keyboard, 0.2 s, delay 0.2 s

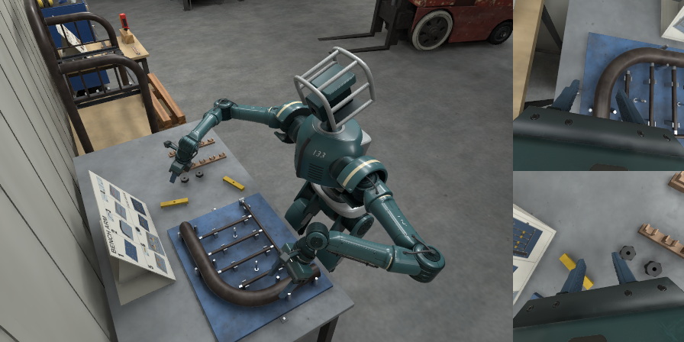R -361 1001 1093, -41 90 13, 30 0 95, 48. L 52 949 551, -51 83 -21, -40 -1 92, 68. Base. Camera 1100, -1 67 75, 100 1 0

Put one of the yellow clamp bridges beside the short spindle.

R> f2 s18 q8 j2
